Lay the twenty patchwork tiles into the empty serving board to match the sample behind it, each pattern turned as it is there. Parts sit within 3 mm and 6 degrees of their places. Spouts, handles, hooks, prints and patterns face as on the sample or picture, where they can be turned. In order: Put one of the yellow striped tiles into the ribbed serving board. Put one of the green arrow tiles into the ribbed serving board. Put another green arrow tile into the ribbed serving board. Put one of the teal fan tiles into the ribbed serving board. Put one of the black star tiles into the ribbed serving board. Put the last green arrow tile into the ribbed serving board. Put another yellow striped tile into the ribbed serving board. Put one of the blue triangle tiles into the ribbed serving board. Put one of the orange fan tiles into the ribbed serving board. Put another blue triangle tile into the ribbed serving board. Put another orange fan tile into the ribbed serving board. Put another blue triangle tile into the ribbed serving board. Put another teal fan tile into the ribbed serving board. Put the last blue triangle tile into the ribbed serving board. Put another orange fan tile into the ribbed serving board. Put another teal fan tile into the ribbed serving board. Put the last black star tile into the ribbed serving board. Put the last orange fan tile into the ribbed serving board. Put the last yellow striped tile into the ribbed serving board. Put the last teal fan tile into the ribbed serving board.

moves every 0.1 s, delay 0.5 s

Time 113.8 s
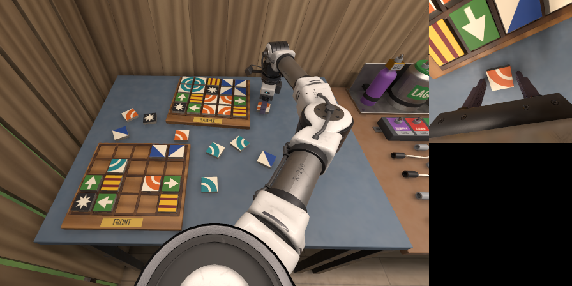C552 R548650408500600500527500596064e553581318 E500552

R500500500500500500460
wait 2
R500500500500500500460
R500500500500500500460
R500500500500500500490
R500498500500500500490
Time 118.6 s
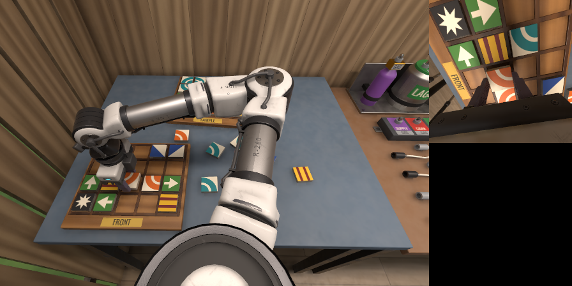C552 R437641319500600500501500600049e526571332 E500552

R499509500
R500509500
R500508500
R500507500
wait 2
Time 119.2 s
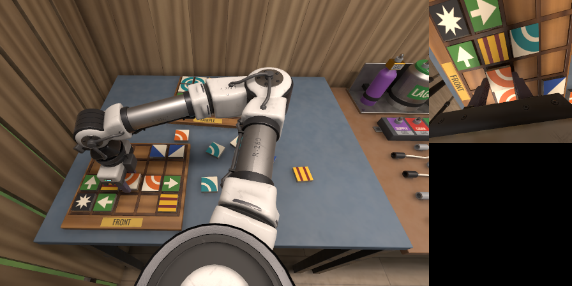C552 R437642319500600500501500600049e525572332 E500552

R500503500500500500515
hold
hold
hold
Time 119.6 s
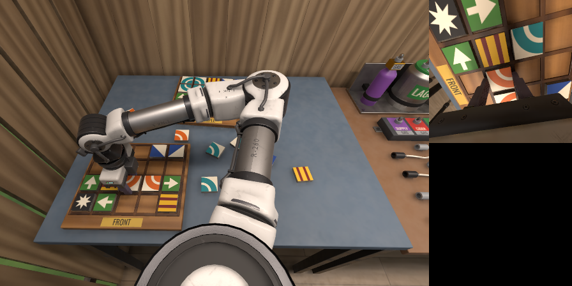C552 R436645319500600500501500600049e525573333 E500552

hold
hold
R500499500
R500494500
R501488500
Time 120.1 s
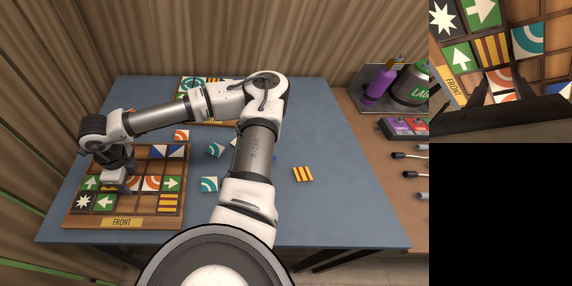C552 R437646319500600500501500600063e525573333 E500552

R507484501500501500500
R514483503500503500500
R525485506500505500500
R535488509500507500500
R545491511500507500500
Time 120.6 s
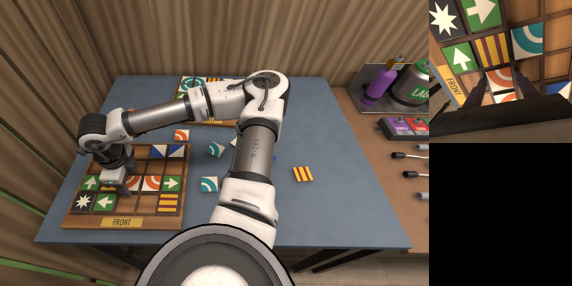C552 R437644319500600500501500600064e525573332 E500552

R551494512500507500500e550499472
R554497513500507500500
R555499513500507499500
R555500513500507499500
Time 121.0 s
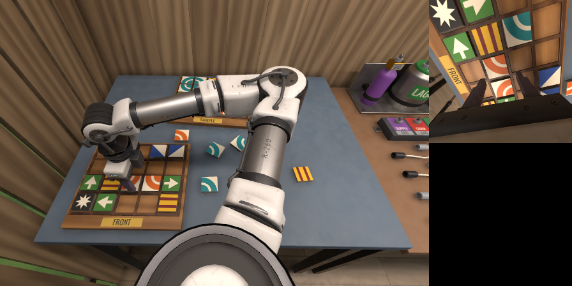C552 R444638321500600500506500600064e531569330 E500552

R555500513500507499500
R555500513500507500500
R555500513500507500500
R554500513500507499500
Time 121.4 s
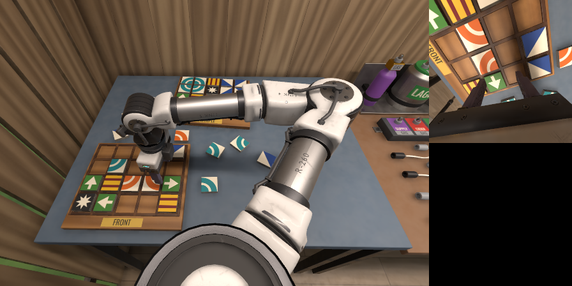C552 R464636326499600500516500599064e551569319 E500552

R554500513500507499500e524502460
R554500513500507499500
R554501513500507500500
R554503513500507500500
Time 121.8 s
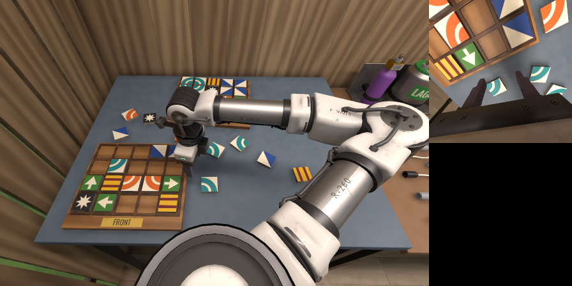C552 R486636331499600500525500597064e569568302 E500552

R554506512500507500500
R553510512500507499500
R550513512500507499500
R543516511500507499500
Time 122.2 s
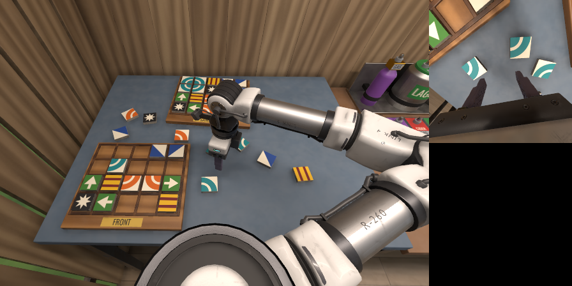C552 R510636337500600500536500593064e581568282 E500552

R534517508500507500500
R523515505500506500500
R514511503500504500500
R507506502
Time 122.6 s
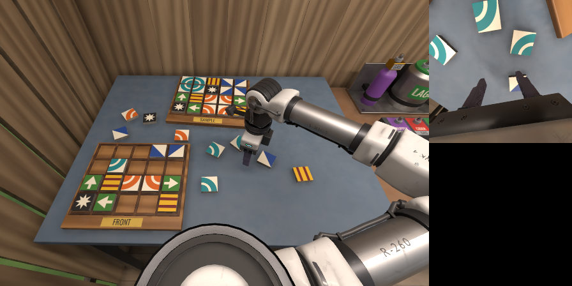C552 R531639342500600500545500589064e585570270 E500552

R503503501501501499500
hold
hold
hold
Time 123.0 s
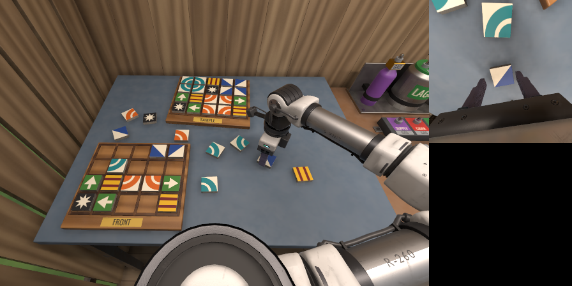C552 R541645344500600500552501586064e586573267 E500552

R499504500500501500500
R498508499
R498510499
R499508500
